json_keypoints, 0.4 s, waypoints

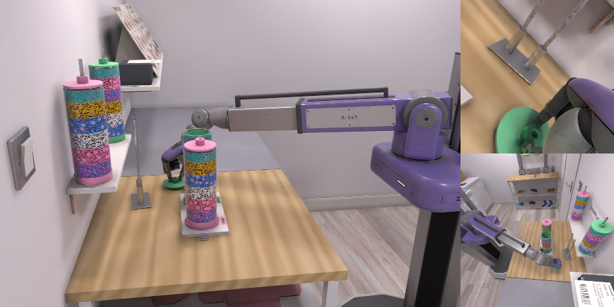R 773 -264 30, 0 0 -100, 99 17 0, 3, tips 14 30 121, 16 62 122, 7 32 78, -8 29 70, -17 30 60. Base. Camera 778 1098 611, -14 -93 -34, -99 15 0
{"arm": {"points": [772.4, -263.6, 150.3, 761.5, -265.4, 30.2, 783.8, -261.7, 30.3], "thumb": [14.5, 29.6, 121.1], "index": [15.6, 61.8, 122.1], "middle": [6.6, 32.5, 77.7], "ring": [-8.5, 28.8, 69.9], "little": [-16.7, 30.4, 59.9]}, "base": [0.0, 0.0, 0.000]}

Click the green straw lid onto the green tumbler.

{"arm": {"points": [772.3, -261.0, 193.0, 762.5, -262.5, 73.0, 782.3, -259.5, 73.1], "thumb": [17.0, 49.9, 113.8], "index": [18.8, 40.5, 115.2], "middle": [6.8, 31.1, 72.5], "ring": [-8.4, 28.5, 64.8], "little": [-16.7, 31.3, 56.8]}, "base": [0.0, -0.2, 0.000]}
